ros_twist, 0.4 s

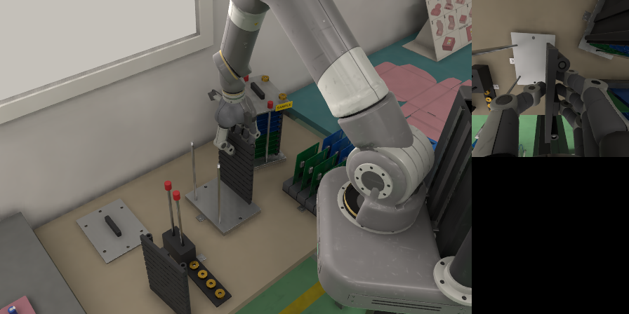R 375 -388 975, -4 -3 -100, -68 -73 5, 11, tips 0 -17 175, 30 9 178, 0 17 177, -30 9 178. Base. Camera 265 623 1826, 8 -75 -66, -99 -12 1

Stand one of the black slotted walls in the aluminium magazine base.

twist: {linear: {x: 0.000, y: 0.000, z: -0.047}, angular: {x: 0.00, y: 0.00, z: 0.00}}
gripper: {position: 0.000}
thumb: {thumb_x: 0.000, thumb_y: -0.038, thumb_z: 0.018}
index: {index_x: 0.000, index_y: 0.019, index_z: 0.010}
middle: {middle_x: 0.000, middle_y: 0.021, middle_z: 0.011}
ring: {ring_x: 0.000, ring_y: 0.020, ring_z: 0.010}
cmd_vel: {linear: {x: 0.000, y: 0.000}, angular: {z: 0.000}}
